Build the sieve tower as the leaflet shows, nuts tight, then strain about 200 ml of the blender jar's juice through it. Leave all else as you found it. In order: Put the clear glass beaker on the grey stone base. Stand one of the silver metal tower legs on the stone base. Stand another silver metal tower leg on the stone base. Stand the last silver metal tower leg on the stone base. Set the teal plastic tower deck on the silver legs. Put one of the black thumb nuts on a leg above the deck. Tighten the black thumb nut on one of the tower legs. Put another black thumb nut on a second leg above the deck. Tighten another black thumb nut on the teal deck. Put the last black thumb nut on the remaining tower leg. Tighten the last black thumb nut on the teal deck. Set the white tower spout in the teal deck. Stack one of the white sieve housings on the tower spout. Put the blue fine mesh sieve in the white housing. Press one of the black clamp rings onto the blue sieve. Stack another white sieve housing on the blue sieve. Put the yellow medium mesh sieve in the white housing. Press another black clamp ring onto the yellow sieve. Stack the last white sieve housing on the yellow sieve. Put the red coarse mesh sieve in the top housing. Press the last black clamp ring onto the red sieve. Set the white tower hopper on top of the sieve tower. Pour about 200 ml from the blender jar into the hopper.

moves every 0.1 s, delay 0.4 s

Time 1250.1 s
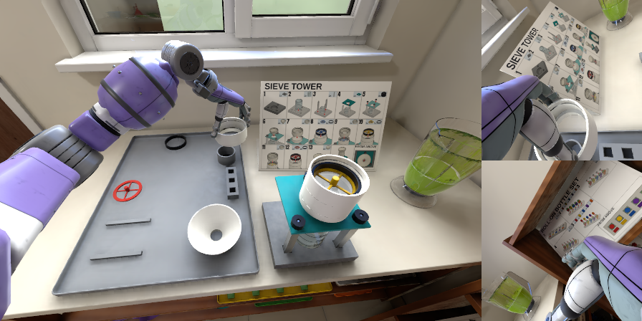C543 R589602235521500598598500479096t515488623i521606624m504606625r487607622e534567134 L495578366499600501415500448096t516511623i521401625m504399625r487403621e422557310 E524543

L531472461499512500500t498481504r501503501
L531473461499512500500
L530474463500511500500
L531473462500511500500
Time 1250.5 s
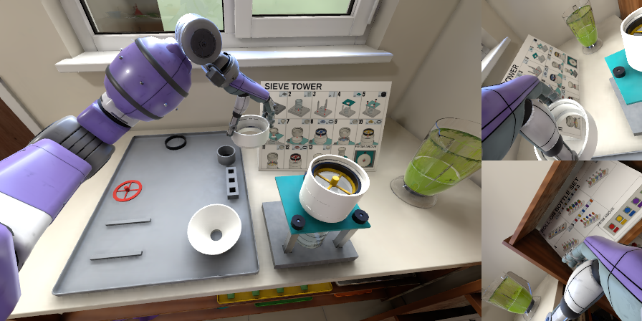C543 R589602235521500598598500479096t515488623i521606624m504606625r487607622e534567134 L509566350499600501407500462096t516511623i521401625m504399625r487403621e427555313 E524543

L532476460499512500500
L533481459499512500500
L534487457500513499500
L534493457500513499500
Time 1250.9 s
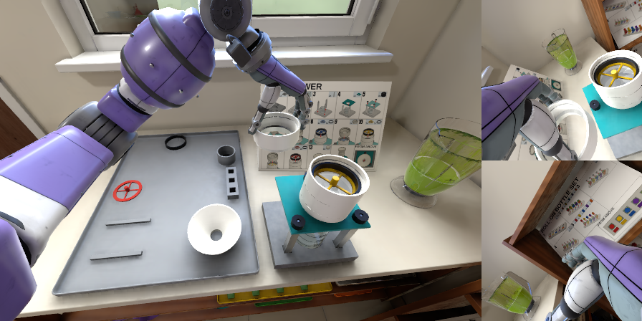C543 R589602235521500598598500479096t515488623i521606624m504606625r487607622e534567134 L522555333499600501402499479095t515510624i521401625m504399625r487403622e438551317 E524543

L528499465500510500500
L520504475499507500500
L511504487499504500500
L504502495
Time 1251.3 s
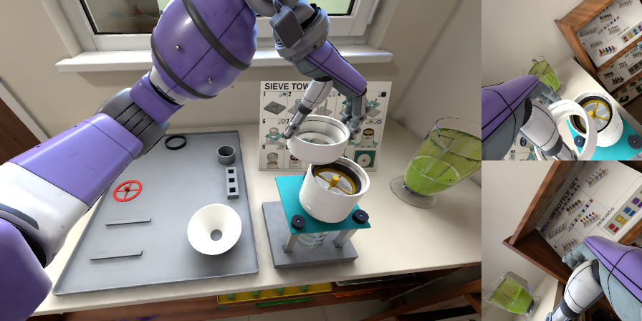C543 R589602235521500598598500479096t515488623i521606624m504606625r487607622e534567134 L536547315500600501400500498095t515510624i521401625m504399625r487403622e454546320 E524543

hold
L499500500500500499500
Li499507501m501509501r501502500
hold
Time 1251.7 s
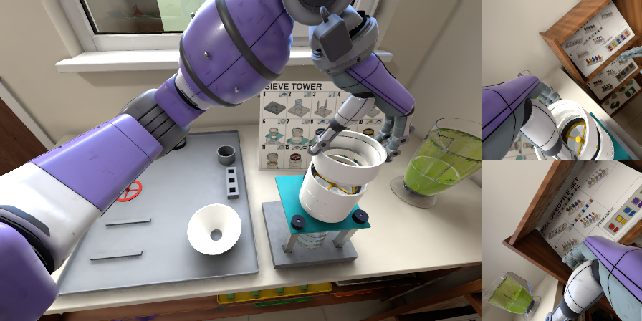C543 R589602235521500598598500479096t515488623i521606624m504606625r487607622e534567134 L544548306499600500400499507095t515510624i521401625m504399625r487403622e463546319 E524543

L501501500501500504500
L502503499503501508500
L503503498504501511500
L503503499505501512500t500483504r501503500
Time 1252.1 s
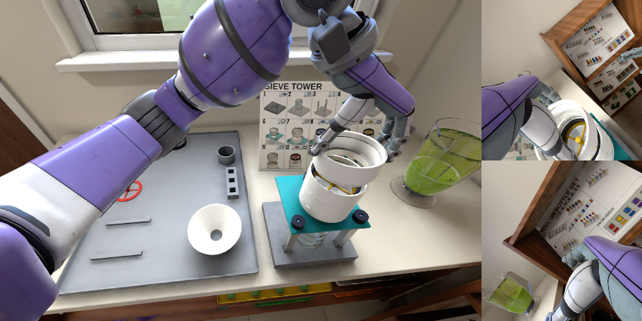C543 R589602235521500598598500479096t515488623i521606624m504606625r487607622e534567134 L544549305500600500400500507095t515510624i521401625m504399625r487402622e463546319 E524543

L502505499504500508500
L501507499501500503500
L501505499
L502502500
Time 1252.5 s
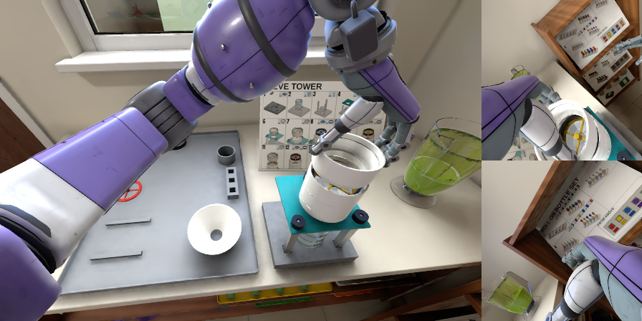C543 R589602235521500598598500479096t515488623i521606624m504606625r487607622e534567134 L544550305487599505401487507095t515510624i521401625m504399625r487402622e467543319 E524543

L503500500
L503500500
L501501500500500497500
L498503500500500494500
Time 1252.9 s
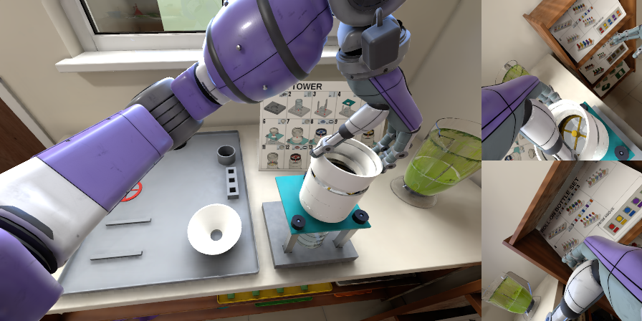C543 R589602235521500598598500479096t515488623i521606624m504606625r487607622e534567134 L544552305482598507402482508095t515510623i521401625m504399625r487403622e470541319 E524543

L496504501500499492500
L496504500499499492500
L497504500499500494500
L498506500
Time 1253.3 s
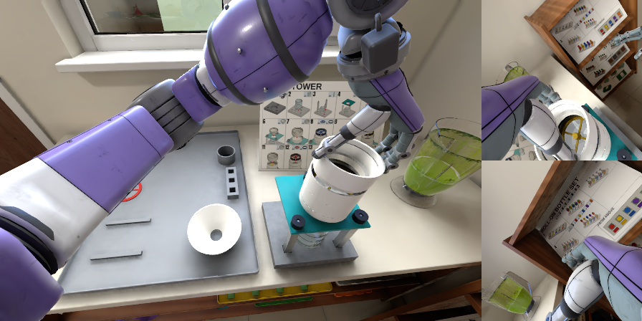C543 R589602235521500598598500479096t515488623i521606624m504606625r487607622e534567134 L545552305485599506401485508095t515511623i521401625m504399625r487403621e470542319 E524543

L499505500
hold
hold
Lt500489503i499504501m500506501r500502500
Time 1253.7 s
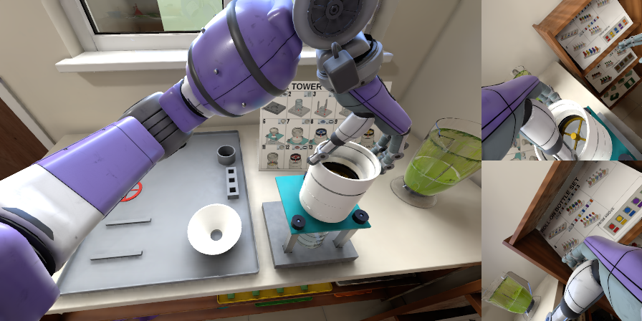C543 R589602235521500598598500479096t515488623i521606624m504606625r487607622e534567134 L544554305495600506400495507095t515511623i521401625m504399625r487403621e464547319 E524543

Lt500498501i500501500m500501500r500501500
Lt500501500i500499500m500499500r500499500
Lt500501500i500499500m500499500r500498500
Lt500501499i500498500m500498500r500497500
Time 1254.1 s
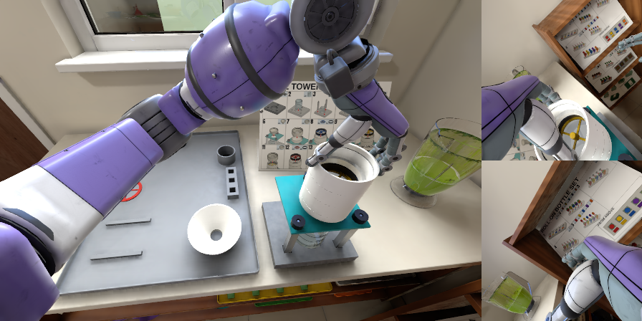C543 R589602235521500598598500479096t515488623i521606624m504606625r487607622e534567134 L544555305495600506400495507095t515511623i521401625m504399625r487403621e464548319 E524543

Lt500502499i500497500m500497500r500497500
Lt500506497i500492498m500493498r500492499
Lt500508496i500489495m500490496r500486496
Lt500505497
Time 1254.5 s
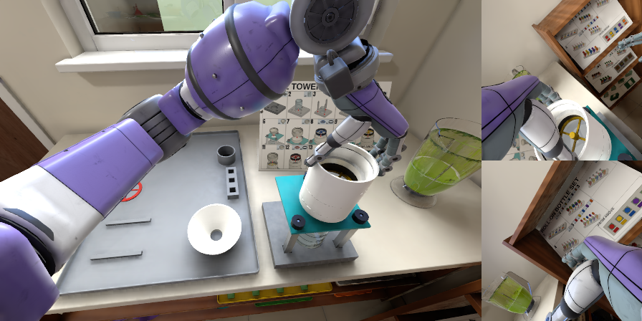C543 R589602235521500598598500479096t515488623i521606624m504606625r487607622e534567134 L544555305495600506400494507096t515513623i522400625m504398625r487401621e464548319 E524543

hold
hold
Lt500499500
hold
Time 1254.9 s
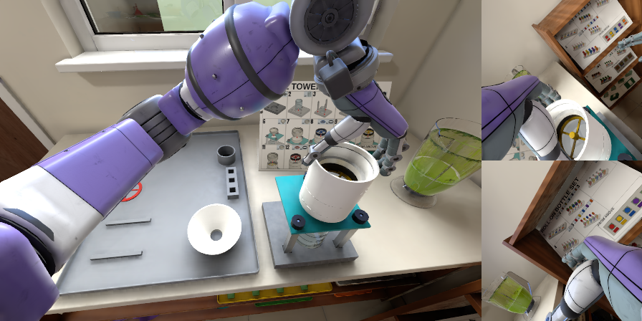C543 R589602235521500598598500479096t515488623i521606624m504606625r487607622e534567134 L544555305495600506400494507096t516519620i522390622m504389623r487390619e463548319 E524543

Li499500500
L500495500
L500480500
L500472500
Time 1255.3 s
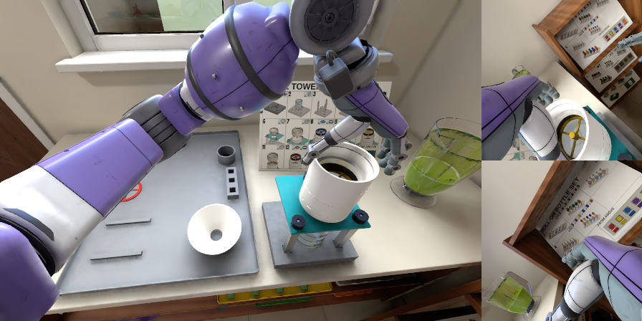C543 R589602235521500598598500479096t515488623i521606624m504606625r487607622e534567134 L544555305495600506400494507096t515519619i522387620m504387621r487386618e463548319 E524543

L500480499
L500494500
hold
hold
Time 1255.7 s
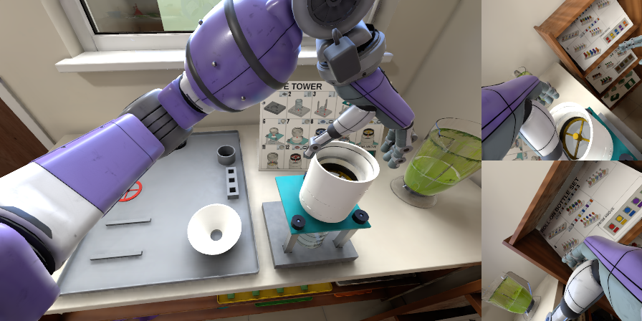C543 R589602235521500598598500479096t515488623i521606624m504606625r487607622e534567134 L544550305495600506400495507096t515519619i521387620m504387621r487386618e464546319 E524543

L489496503t500498502i500503502m500504502r500504502
L475492507500499500500t500492505i500508505m500510504r500510504e478496503
L461494512500498500500t500489505i500511505m500512503r500512504e464499503
L450498515499498500500t500488504i500513504m500511502r500511502
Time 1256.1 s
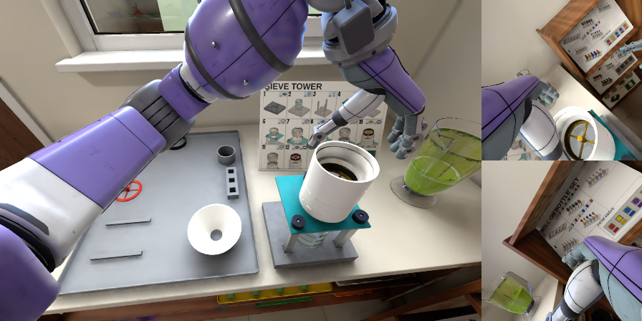C543 R589602235521500598598500479096t515488623i521606624m504606625r487607622e534567134 L544547305495600506400494507096t516519619i521387620m504387621r487386617e466543319 E524543

L446502516499498500500t500490502i500510502m500510501r500510501
L446505516499498499500i500510500m500513500r500512500
L449514515i500510500m500512500r500512500
L450522515499498500500t499495500i500510500m500512500r500511500
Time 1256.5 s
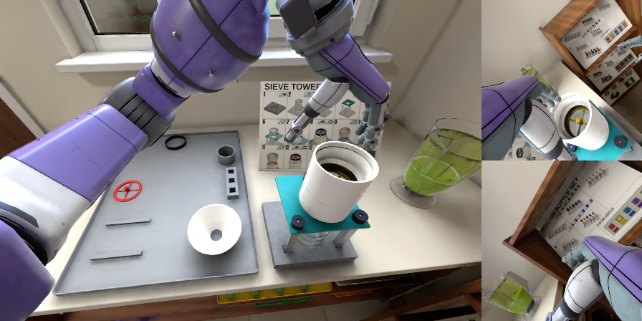C543 R589603235521500598598500479096t515488623i521606624m504606625r487607622e534568134 L531545309495600506400495505096t515511623i521396625m504397625r487396621e457542320 E524543

L453527514t499490500i500511500m500512500r500512500
L454528513500498500500i500510500m500512500r500512500
L453529514500498500500t500491500i500510500m500512500r500512500
L453529514499498500500t500491500i500512500m500505500r500505500
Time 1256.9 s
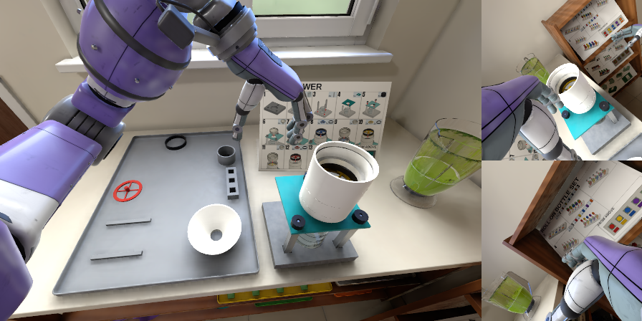C543 R589603235521500598598500479096t515488623i521606624m504606625r487607622e535568134 L509549316497600504400496503076t515502625i521410626m504412625r487411622e434547317 E524543

L453530514t500491500i500506500m500505500r500505500
L455528513499498500500t500491500i500505500m500503500r500504500
L456527513t500489500
L457527512500499500500t501491498i500508498m500504499e464448463
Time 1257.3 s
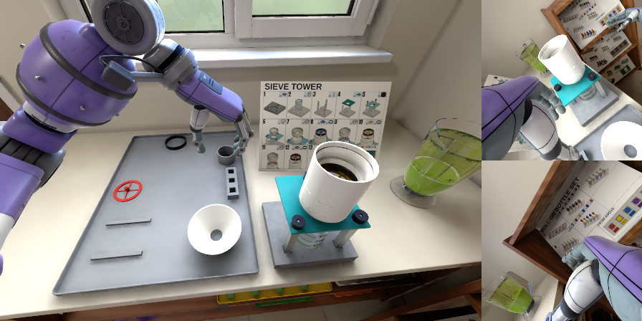C543 R589603235521500598598500479096t515488623i521606624m504606625r487607622e534567134 L488561322497600504400497500051t515491625i521423626m504427625r487426622e411553305 E524543

L458527512499499500500t500497500i500501500m500501500e475423469
L455527513499498500500t500498500e487428475
L453528515500498500500e496456484
L451529516501497499500t500499500m500499500e497480488
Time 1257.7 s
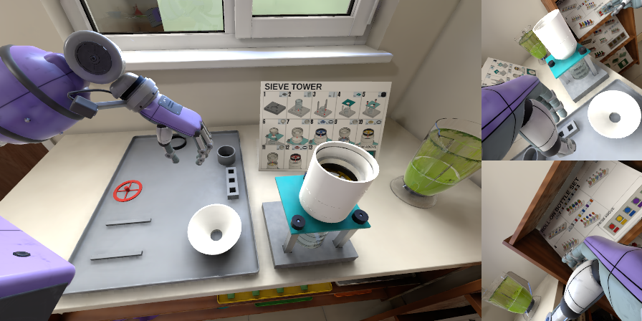C543 R589603235521500598598500479096t515488623i521606624m504606625r487607622e535567134 L469573327498600502400498498034t515479625i521430626m504430625r487430622e391546288 E524543

L452529514e498495494
L453529513500499500500
L453529513499499500500
L454529514499498500500
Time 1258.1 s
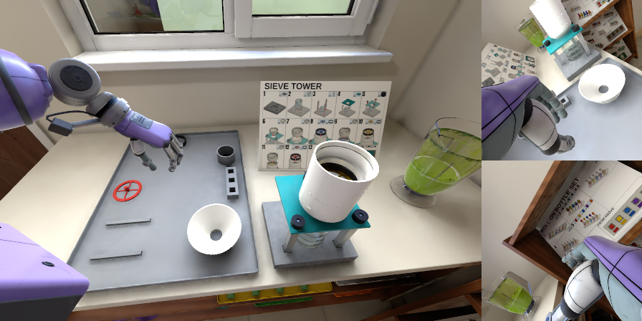C543 R589602235521500598598500479096t515488623i521606624m504606625r487607622e534567134 L449585333498600501400498495030t515476625i521431626m504431625r487430622e384519278 E524543

L454529514
L453530513500498500500
L462528510
L472526508
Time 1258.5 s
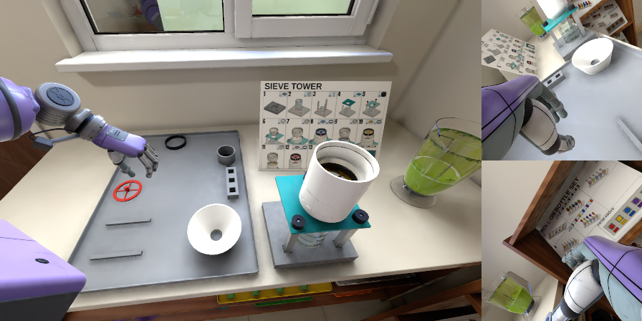C543 R589602235521500598598500479096t515488623i521606624m504606625r487607622e534567134 L427599340500600500400500492030t515476625i521431626m504431625r487430622e384522277 E524543

L486517505
L495507502
L499501500
hold
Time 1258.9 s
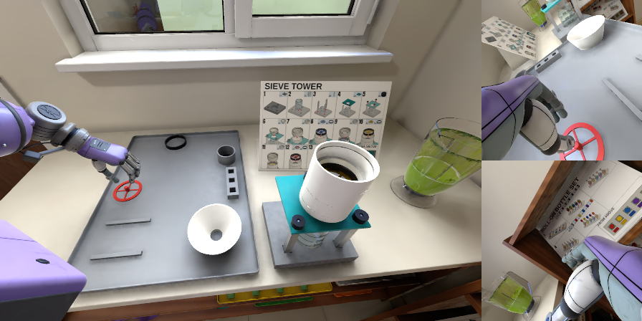C543 R589602235521500598598500479096t515488623i521606624m504606625r487607622e534567134 L411610344501600500400501490030t515476625i521431626m504431625r487430622e384529279 E524543

hold
L500507499
L501516499499499500500
L501518499
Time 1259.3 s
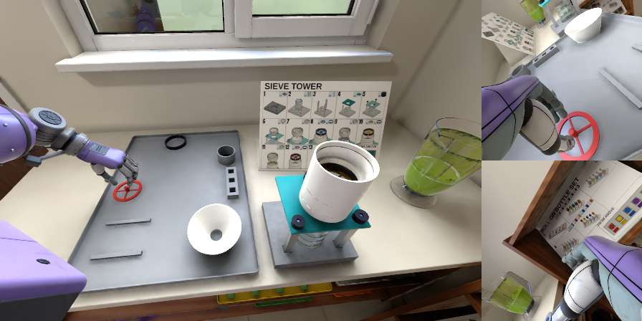C543 R589602235521500598598500479096t515488623i521606624m504606625r487607622e534567134 L409613345500600500400500490030t515476625i521431626m504431625r487430622e385534280 E524543

L500515499
L500509499
hold
hold
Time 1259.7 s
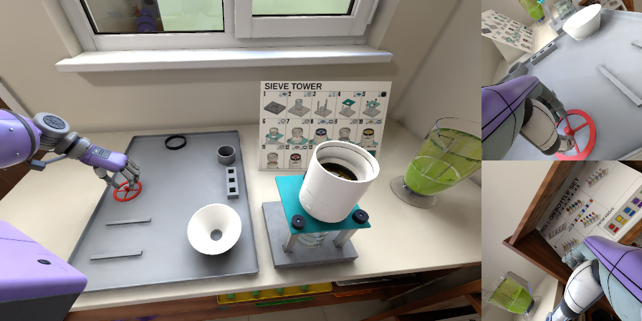C543 R589602235521500598598500479096t515488623i521606624m504606625r487607622e534567134 L409617345500600500401500490030t515476625i521431626m504431625r487430622e385535281 E524543

hold
Lt500495500i500506500m500504500r500504500
Lt500494500i500507500m500505500r500505500
Lt500494500i500507500m500505500r500506500
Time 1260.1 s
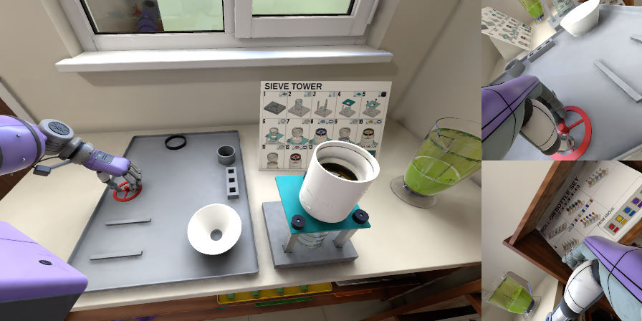C543 R589602235521500598598500479096t515488623i521606624m504606625r487607622e534567134 L409620344500600500401500489030t515476625i521431626m504431625r487430622e386538281 E524543

Lt500495500i500507500m500505500r500506500
Lt500495500i500507500m500505500r500506500
Lt500495500i500507499m500505500r500506500
Lt500495500i500508499m500505500r500506500
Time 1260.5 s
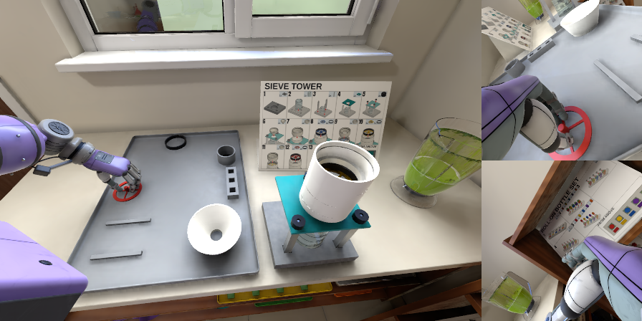C543 R589602235521500598598500479096t515488623i521606624m504606625r487607622e534567134 L409620344500600500401500489019t515470625i521437626m504435625r487435622e386538281 E524543

Lt500495500m500505500r500506500
Lt500499500i500501500m500505500r500506500
Lt500497499i500502500m500501500r500506500
Lt501492497i500504498m500501498
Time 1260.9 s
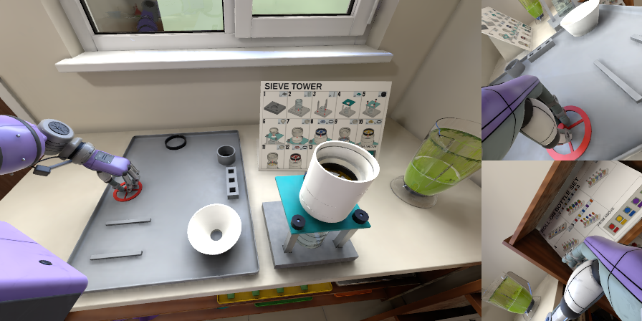C543 R589602235521500598598500479096t515488623i521606624m504606625r487607622e534567134 L409620344500600500401500489008t515466625i521444626m504441625r487442622e386538281 E524543

Lt501490497i500505498
L500499500m500502498
L500494500t500493498m500504499r500501500
L503486499m501505498
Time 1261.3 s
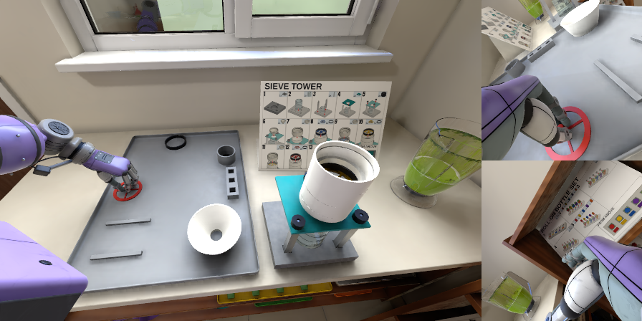C543 R589602235521500598598500479096t515488623i521606624m504606625r487607622e534567134 L409620344500600500401500489005t515465625i521447626m504443626r487449622e386538281 E524543

L514473494500501500500
L526464487500503500500
L536464482500505500500t500493498
L542469479500505500500m500505498
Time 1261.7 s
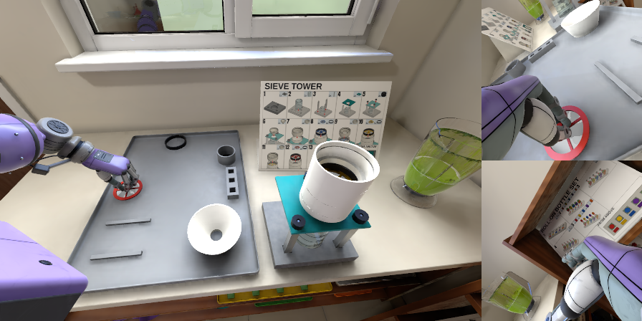C543 R589602235521500598598500479096t515488623i521606624m504606625r487607622e534567134 L409618344500600500401500489001t515462624i521449625m503442625r487451622e385537281 E524543

L544471480500505500500t500492497i499504499
L544471481500505499500t500491497m500506498
L544472481500505499500
L545472482499505499500
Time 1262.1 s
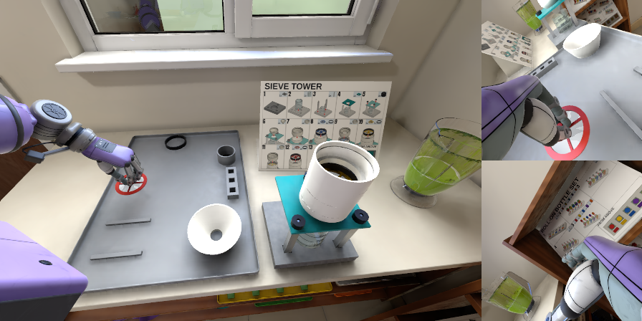C543 R589602235521500598598500479096t515488623i521606624m504606625r487607622e534567134 L422604338499600500400499495001t515462624i521449625m504442625r487451622e384525278 E524543

L546471483499506500500
L546471483500506500500
L545472484500505499500e503513511
L545473484499505499500e503538517
